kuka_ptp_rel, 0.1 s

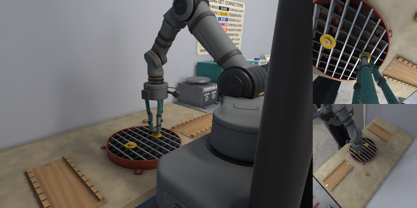R joints 60 -58 36 107 -11 43 -82, 502 -144 72, -1 0 -100, 94 -35 -1, 28. Torso joints 792. Base. Camera -121 408 440, 71 -63 -30, -67 -75 -1

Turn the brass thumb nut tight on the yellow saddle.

PTP_REL {A1 -0.64, A2 0.85, A3 -0.15, A4 0.35, A5 0.13, A6 -0.25, A7 11.98}
GRIP(0.0)
